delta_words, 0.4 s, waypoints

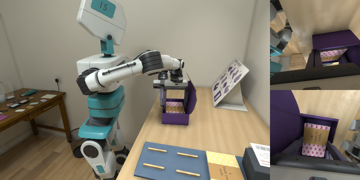R 226 434 847, 0 100 0, -99 0 17, 104. L 161 449 916, -11 75 -65, 99 0 -17, 3. Base. Camera 498, -1 35 94, 100 4 0

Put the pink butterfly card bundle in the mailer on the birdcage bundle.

R down 30 close 10 L right 0 tipnear 1 close 3 B500500500
